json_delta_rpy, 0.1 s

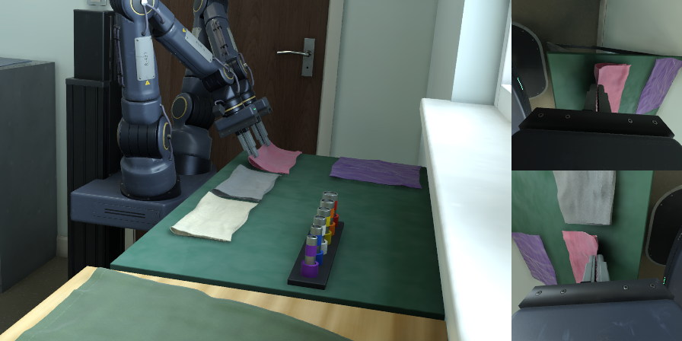R 315 -65 814, 49 0 -87, -87 0 -49, 2. L 315 93 813, 49 0 -87, 87 0 49, 2. Base. Camera 677 -1730 1206, -20 95 -25, 97 22 6

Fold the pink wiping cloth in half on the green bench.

{"right": {"position": {"x": -3.6, "y": 0.2, "z": -2.2}, "rotation": {"roll": -0.1, "pitch": -0.6, "yaw": 0.0}, "grip": 0.00}, "left": {"position": {"x": -3.7, "y": 0.1, "z": -2.2}, "rotation": {"roll": 0.1, "pitch": -0.3, "yaw": 0.0}, "grip": 0.04}}
